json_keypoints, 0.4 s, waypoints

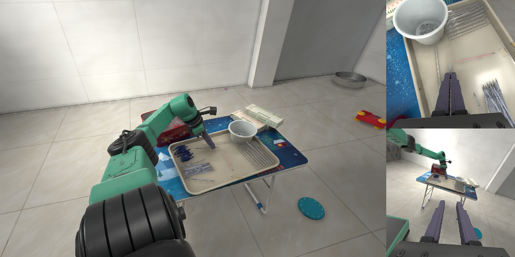R 440 -30 690, 2 96 -28, 98 3 19, 25. L 410 593 501, 47 -17 -86, -31 -95 1, 2. Camera 88 80 1049, 33 72 -61, 91 -42 0
{"right": {"points": [436.8, -144.8, 724.2, 417.2, -30.4, 686.2, 461.9, -28.9, 694.7]}, "left": {"points": [353.2, 613.4, 604.5, 406.6, 583.1, 500.8, 413.4, 603.7, 500.6]}}

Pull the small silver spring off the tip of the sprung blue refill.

{"right": {"points": [437.0, -145.0, 724.0, 421.8, -30.4, 686.9, 457.5, -29.3, 693.7]}, "left": {"points": [361.9, 589.1, 639.1, 417.7, 554.9, 538.0, 420.9, 574.8, 535.1]}}
